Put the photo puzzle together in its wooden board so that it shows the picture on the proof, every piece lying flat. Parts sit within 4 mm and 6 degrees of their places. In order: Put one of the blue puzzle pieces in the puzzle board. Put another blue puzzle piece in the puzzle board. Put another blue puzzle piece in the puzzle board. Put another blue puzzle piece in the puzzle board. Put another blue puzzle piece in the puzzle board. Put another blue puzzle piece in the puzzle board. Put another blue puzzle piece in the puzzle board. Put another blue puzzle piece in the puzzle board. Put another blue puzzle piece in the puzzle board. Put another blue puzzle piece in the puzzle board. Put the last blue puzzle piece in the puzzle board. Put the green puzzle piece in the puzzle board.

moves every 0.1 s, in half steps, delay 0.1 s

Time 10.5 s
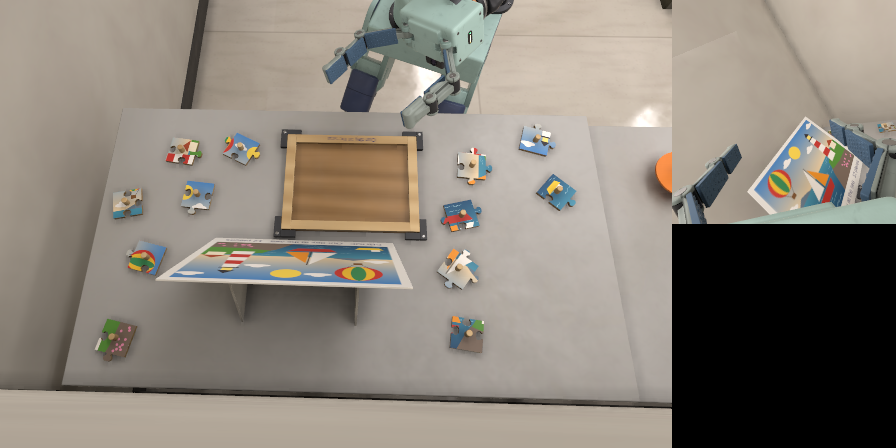C570 R505630340429507430436532570138e543583465

hold
R504504498
R517516488507496501500
R539538475518490500500e494498479
R559558466526484500500e491496467
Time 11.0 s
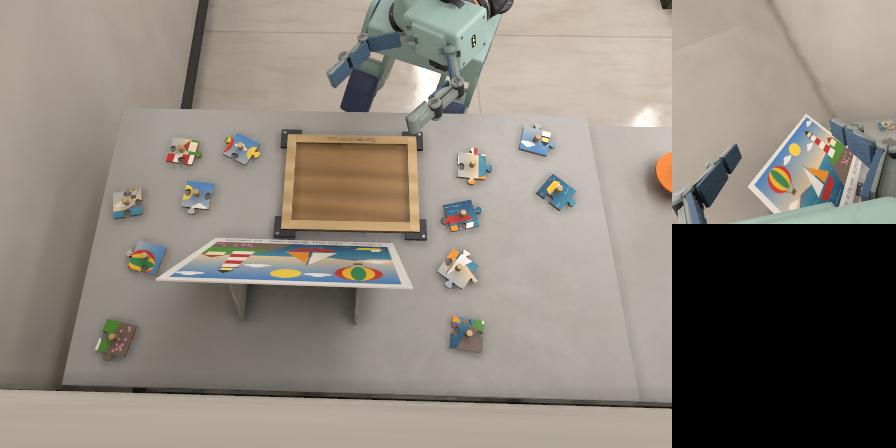C570 R507632338430510429434529569138e543583464

R573568462529480503500e493496461
R572564469527480502500e499496463
R559550479522484502500e502498473
R535528490513490500500
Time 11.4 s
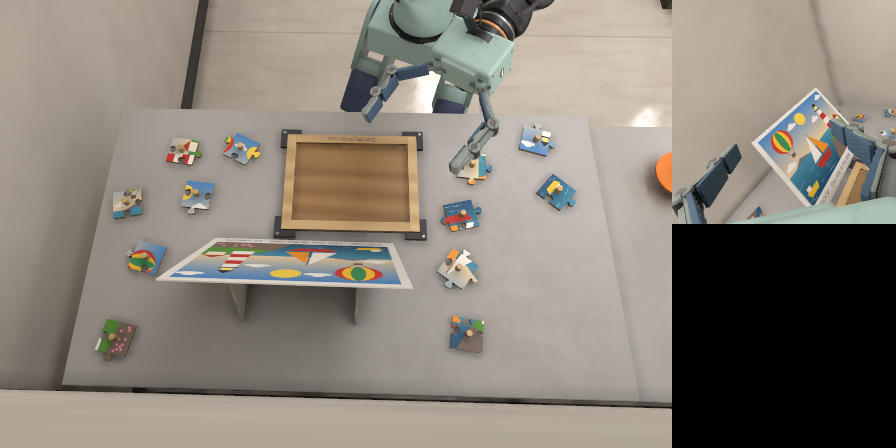C570 R522646331440524424425515564138e542582456

R514512496506496499500
hold
hold
hold
R490500500503500503500
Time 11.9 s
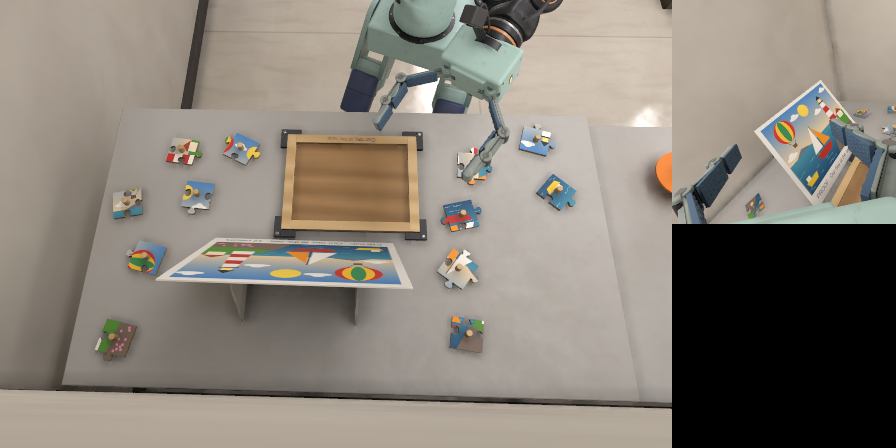C570 R525648330442526423423512563138e542582454

R473502501508502509500
R449506502514506517500
R427508504521510525500
R404510509527512530500
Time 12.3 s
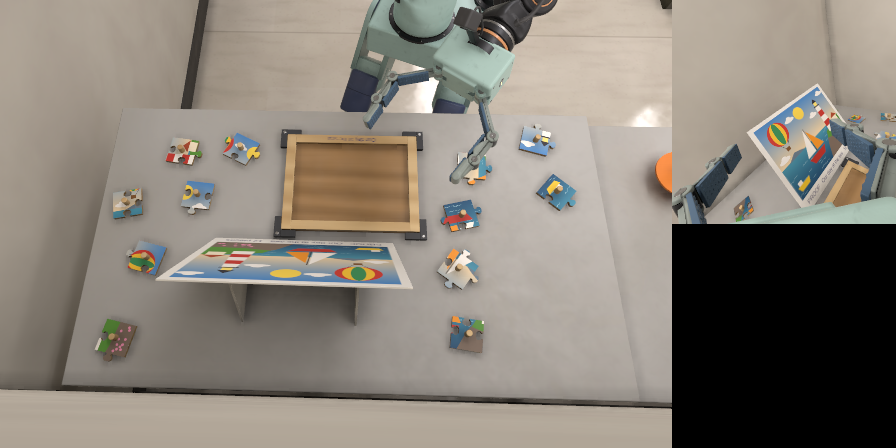C570 R519649331438527426424503565138e542582453

R387514518536514535500
R388524519542516534500
R500500500500500500500
hold
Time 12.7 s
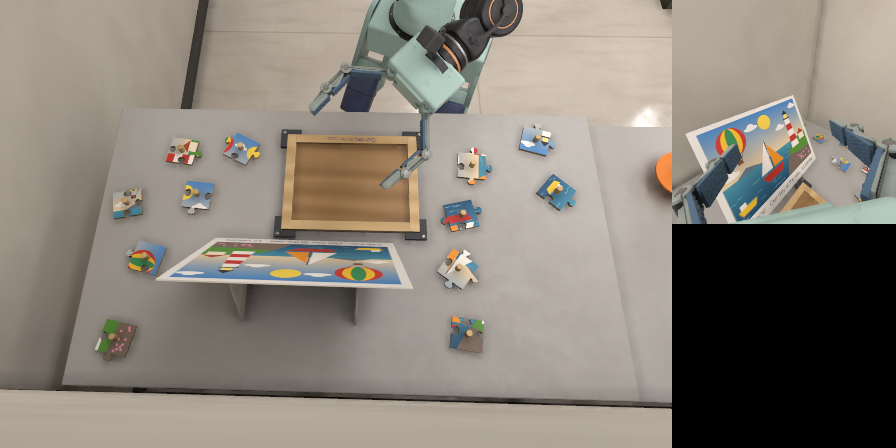C570 R497653334425528440434468568138e543582447

hold
R546484491480494486500
hold
R500500500500500500500
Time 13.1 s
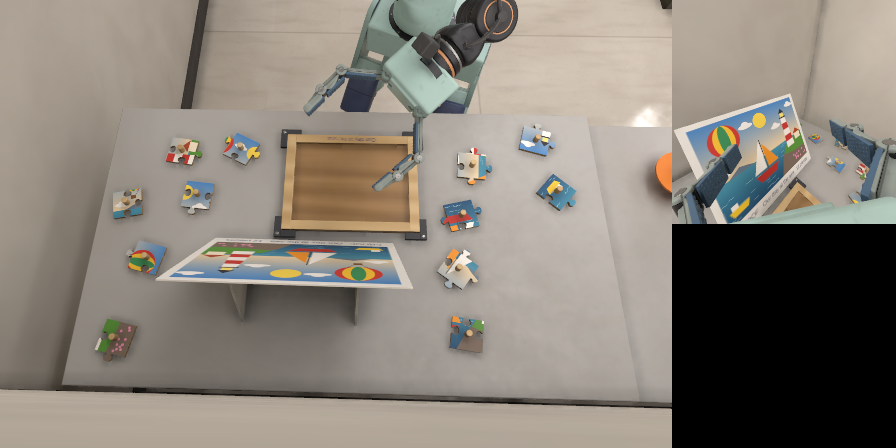C570 R497653334425528440434468568138e543582447

hold
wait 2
R500494500
R500484500e499486502
R503470500e500472500
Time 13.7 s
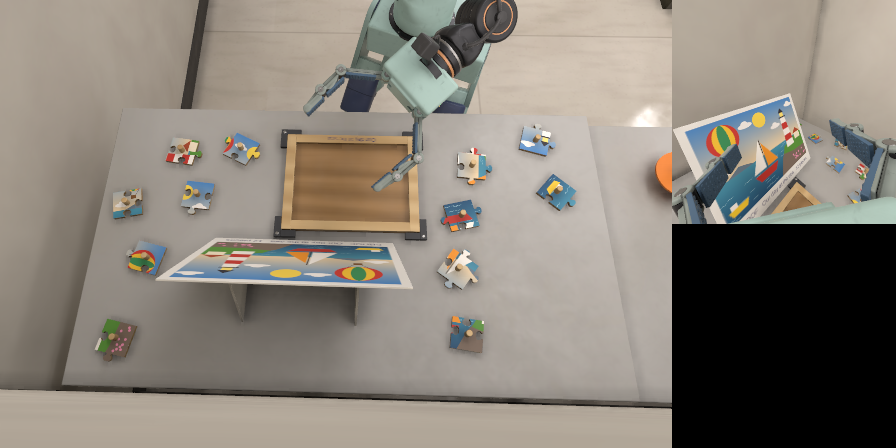C570 R497653334425528440434468568138e543582447

R503460500e500460500
R501450498e499458504
R501446498e499458507
R503448500e499460507
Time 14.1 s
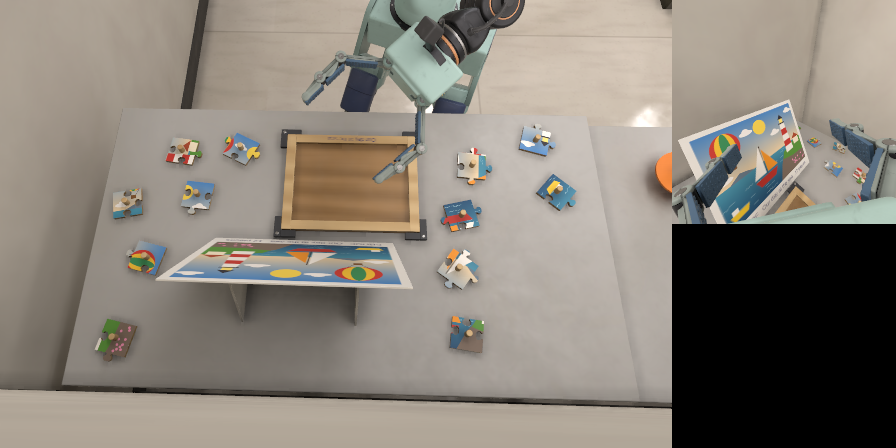C570 R497645334425528440434468568138e543574447

R500500500500500500500
R500494500
hold
hold
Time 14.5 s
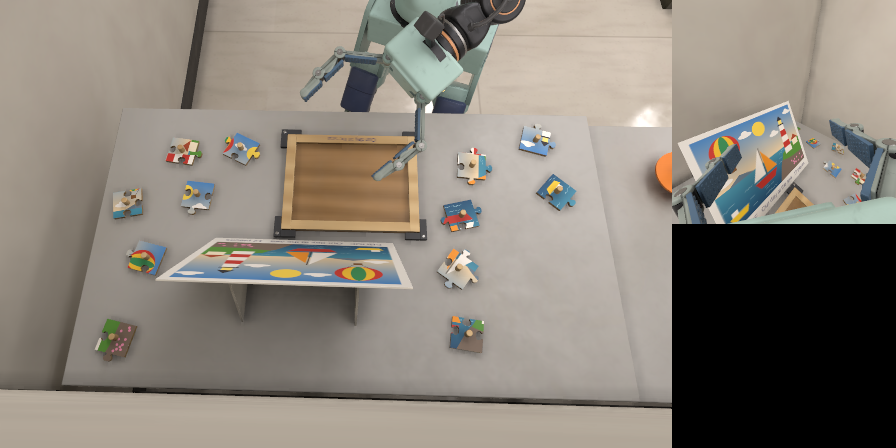C570 R497645334425529440434468568138e543574447

hold
R500500500500500500500
hold
hold
R500498503
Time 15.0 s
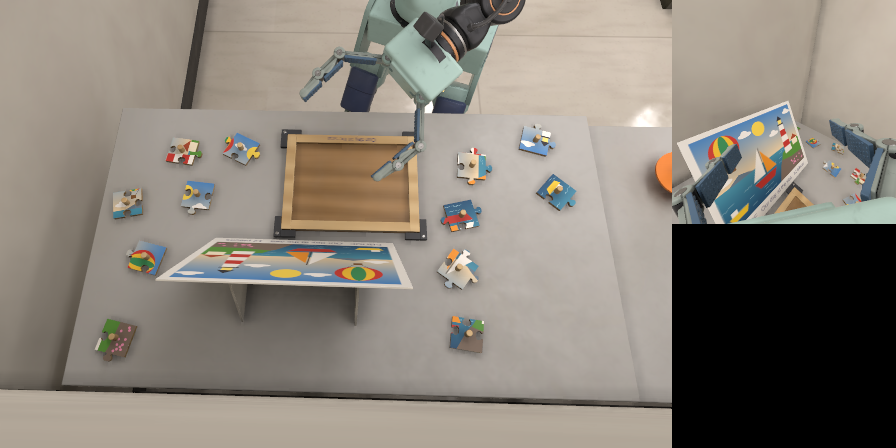C570 R496645334425529441434468568138e543574447

R501496506
R501494511498500499500
R501492514
R501500498500500500500
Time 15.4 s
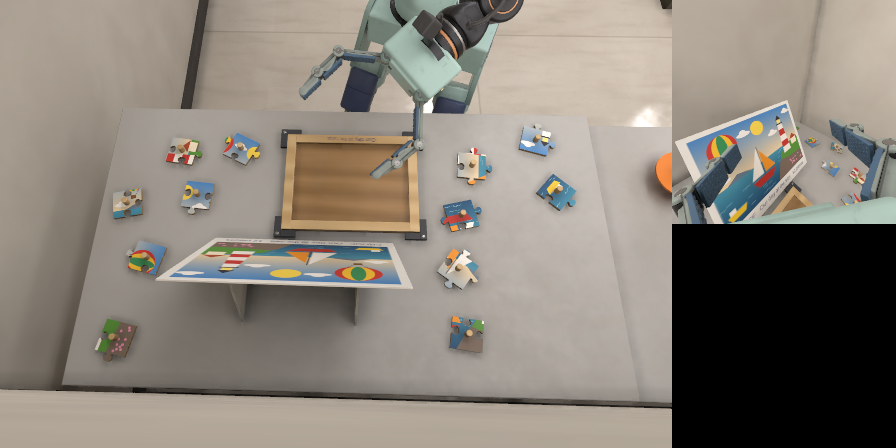C570 R496645335425529441434467568138e543574448

hold
hold
hold
hold
R557488487497486500500
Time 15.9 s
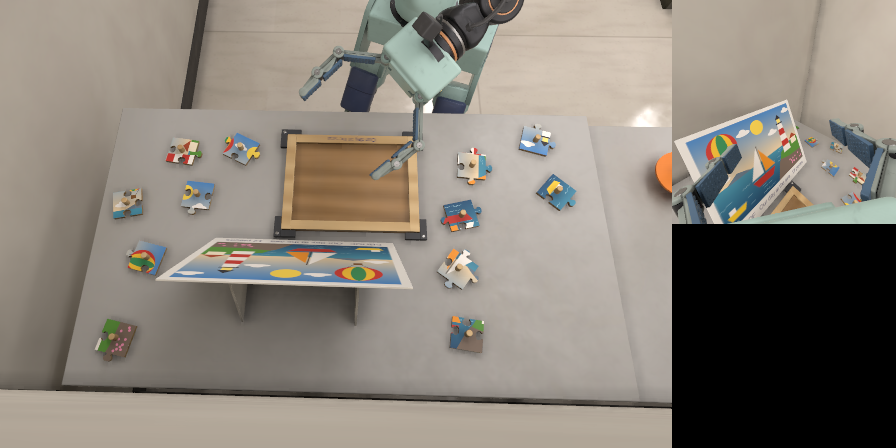C570 R496646335425529441434467568138e543574447

R610478477496472499500
R497500500500500500500
hold
hold
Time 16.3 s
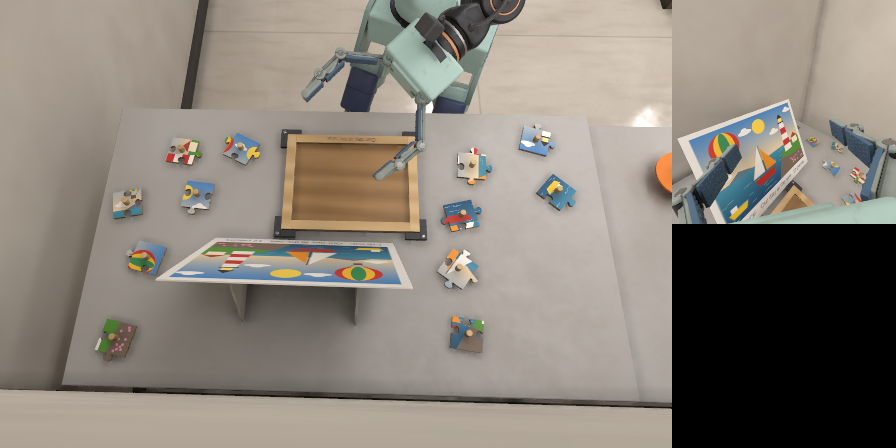C570 R497646334425530440433467567138e543574447

hold
hold
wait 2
R500500500
R500502500
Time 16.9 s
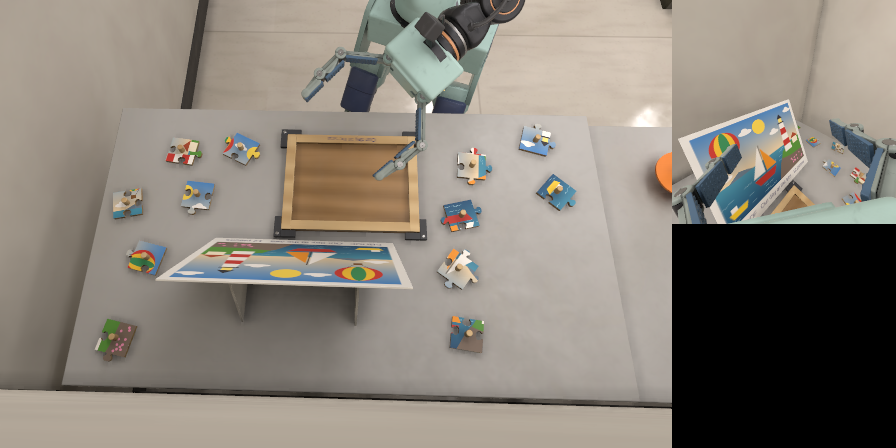C570 R497646334425529440433467567138e543574448

R500504500501500498500
R498506499
R497508500501500498500e491500495
R498510499501500498500e488500495
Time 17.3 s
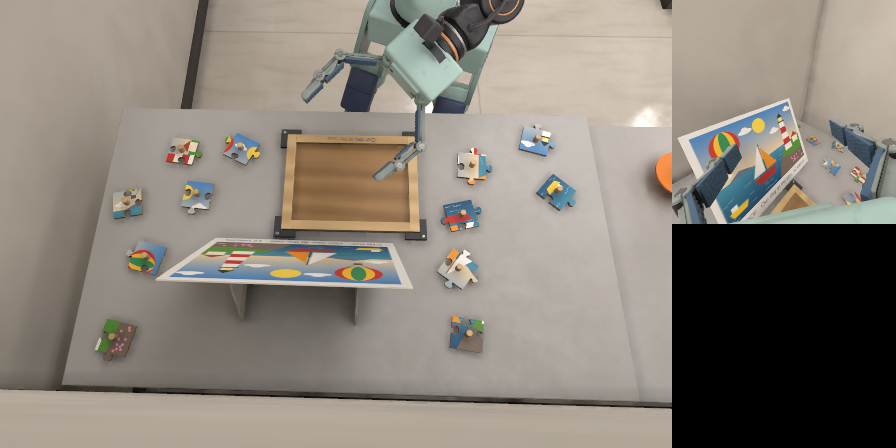C570 R497647334426530441433467567138e543574447

R501510498e491500495
R498508499501500498500e495500496
R497508500e497500497
R500506500501500498500
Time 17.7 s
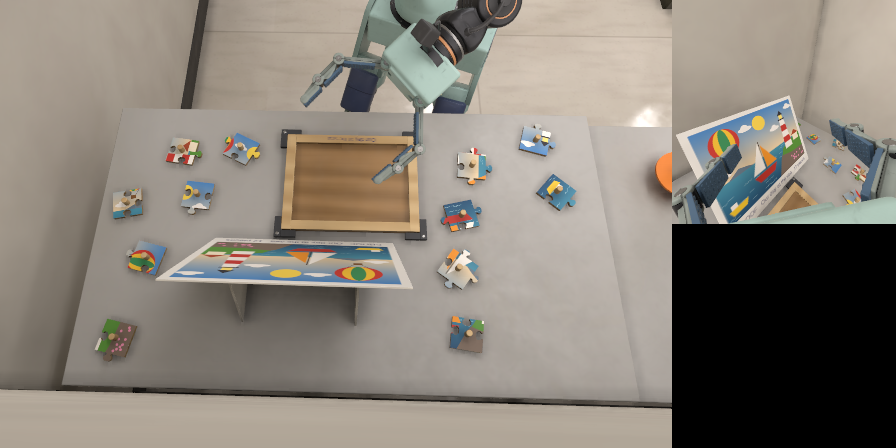C570 R497648334426532441433467566138e541574446

R500504500501500498500
hold
hold
hold
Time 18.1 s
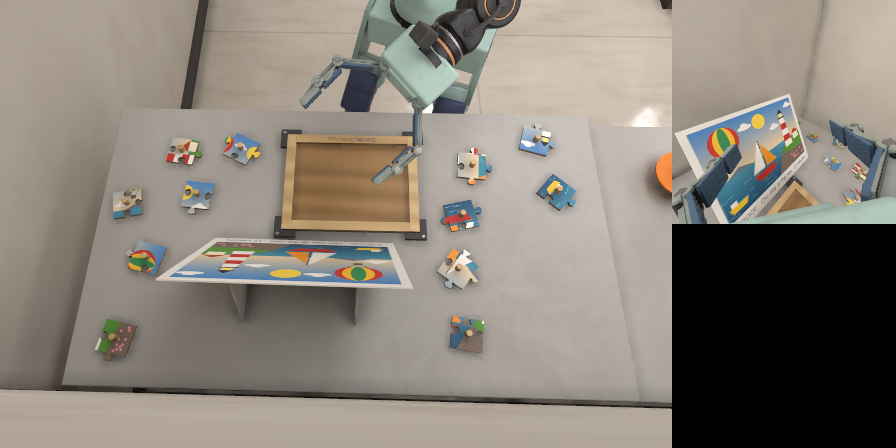C570 R496649334426532441432467566138e541574446

hold
R496504502501500498500
R483510504502502494500
R468520507502504488500
R451530512501506486500
R439540520502506481500e485500503
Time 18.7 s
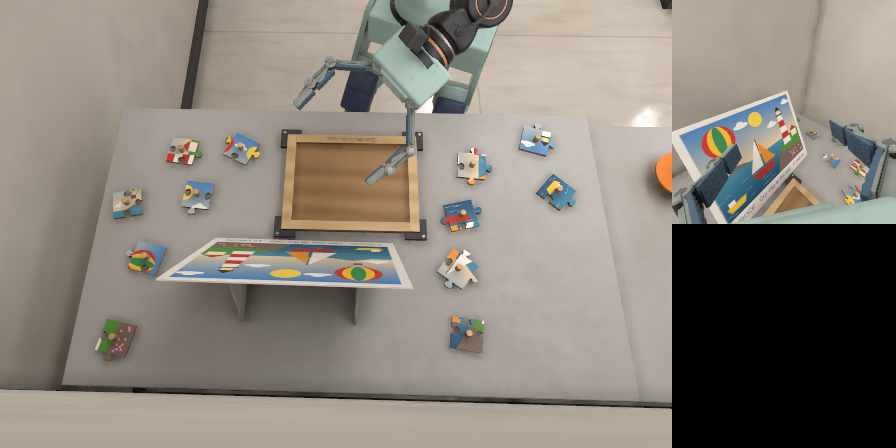C570 R493651335427536442432470567138e541574446

R429546527503508474500e478500508
R425552534501510470500e478502511
R419554542498512467500e477502512
R420556550498510465500e476502514
